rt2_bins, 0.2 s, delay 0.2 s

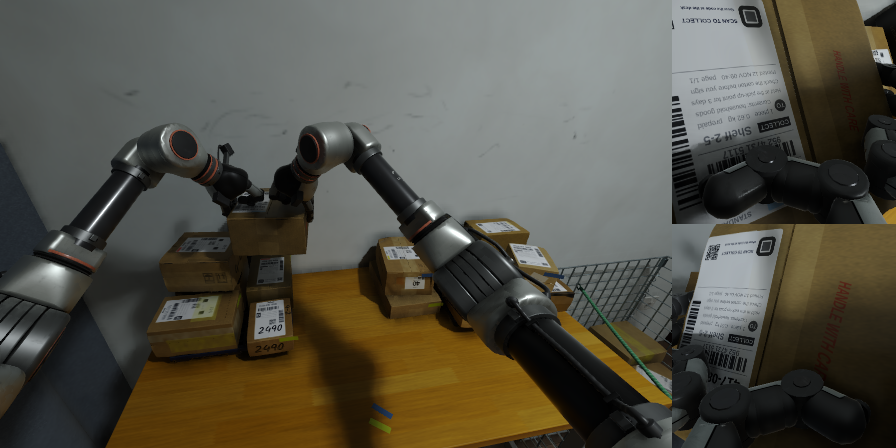R 787 25 366, 59 42 -69, 19 -90 -39, 42, tips 0 24 98, 23 84 142, 0 84 142, -23 84 142. L 790 64 364, 48 -54 -69, -39 -84 38, 42, tips 0 -24 98, 23 -84 142, 0 -84 142, -23 -84 142. Base. Camera 142 -14 636, 88 -14 -46, -15 -99 0

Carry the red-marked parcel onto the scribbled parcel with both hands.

0 128 128 128 128 128 128 201 128 128 128 128 128 128 128 128 128 128 128 128 128 128 128 128 128 128 201 128 128 128 128 128 128 128 128 128 128 128 128 128 147 128
